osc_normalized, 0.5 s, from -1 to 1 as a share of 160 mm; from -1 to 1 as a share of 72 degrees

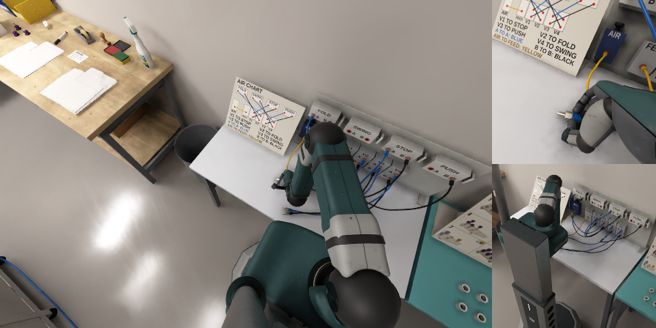R 426 260 849, -1 42 -91, 100 4 0, 6, tips 18 32 106, 18 62 108, 7 43 74. Base. Camera -6 205 1846, 38 22 -90, 50 -86 0

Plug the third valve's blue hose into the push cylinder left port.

[0.002, -0.002, -0.025, 0.005, 0.003, -0.007, 0.97, 0.000, 0.035, 0.000, 0.000, -0.027, 0.000, 0.000, 0.000, 0.000, 0.000, 0.000, 0.000]
